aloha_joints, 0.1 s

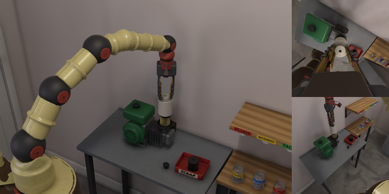R joints 1 40 14 59 0 67 -44, 783 -9 346, -1 0 -100, 68 -73 -1, 40. Torso joints 331. Camera -454 -1113 1483, 58 58 -57, 70 -71 -1
[0.014, 0.695, 0.248, 1.027, 0.003, 1.172, -0.765, 0.30, 0.331]

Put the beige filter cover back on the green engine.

[0.015, 0.708, 0.272, 1.040, 0.003, 1.117, -0.766, 0.23, 0.331]
